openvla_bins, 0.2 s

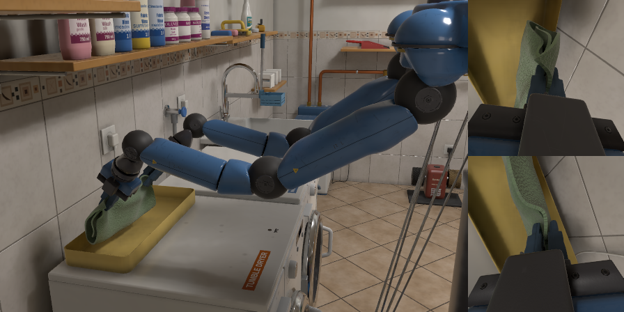R -266 73 1416, -68 74 -1, -71 -65 25, 12. L -335 124 1246, -49 66 57, -77 -63 7, 7. Base. Camera 1471, -2 -96 -29

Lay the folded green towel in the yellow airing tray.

110 140 136 129 117 130 18 119 141 132 129 116 126 12 128 128 128
